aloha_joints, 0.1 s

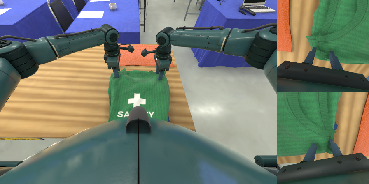R joints 89 22 -105 74 93 -76 -45, 537 -113 865, -2 -1 -100, 99 12 -2, 44. L joints 81 23 -91 72 84 -83 -41, 548 115 872, 0 -1 -100, -100 0 0, 44. Torso joints 385. Base. Head 0 54. Camera 102 0 1303, 59 0 -81, 0 -100 0
[1.420, 0.399, -1.586, 1.256, 1.470, -1.454, -0.711, 0.40, 1.549, 0.377, -1.826, 1.284, 1.631, -1.334, -0.794, 0.40, 0.385, 0.000, 0.000, 0.000, 0.000, 0.943]

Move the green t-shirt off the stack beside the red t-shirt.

[1.418, 0.401, -1.586, 1.262, 1.468, -1.453, -0.707, 0.40, 1.548, 0.376, -1.826, 1.283, 1.631, -1.334, -0.794, 0.40, 0.385, 0.000, 0.000, 0.000, 0.002, 0.942]
